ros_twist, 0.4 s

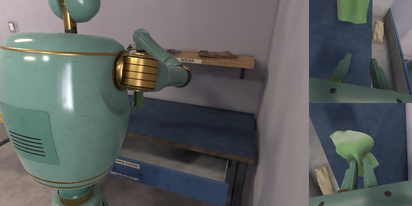R 550 -34 1079, 34 6 -94, 94 1 34, 12. L 509 181 915, 0 -85 -53, -100 0 0, 39. Base. Camera -543 -535 1390, 86 35 -36, 38 -92 2

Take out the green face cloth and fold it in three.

right_twist: {linear: {x: -0.002, y: 0.001, z: 0.001}, angular: {x: 0.00, y: 0.00, z: 0.00}}
right_gripper: {position: 0.009}
left_twist: {linear: {x: 0.004, y: -0.027, z: -0.005}, angular: {x: -0.05, y: -0.03, z: 0.24}}
left_gripper: {position: 0.039}
cmd_vel: {linear: {x: 0.000, y: 0.000}, angular: {z: 0.000}}
